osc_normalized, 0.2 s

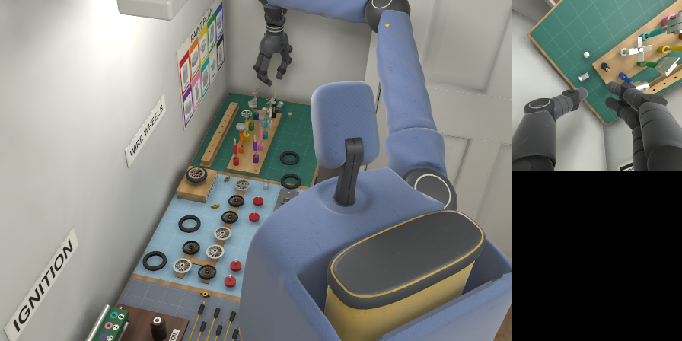R 965 -373 147, 0 0 -100, -14 99 0, 32, tips 0 -28 177, 15 26 178, -15 26 178. Base. Camera -551 519 1249, 66 -36 -66, -47 -88 1

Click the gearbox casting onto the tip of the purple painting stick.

[0.007, -0.032, -0.015, 0.002, 0.004, -0.232, 0.58, 0.000, 0.000, 0.000, 0.000, 0.000, 0.000, 0.000, 0.000, 0.000, 0.000, 0.000, 0.000]
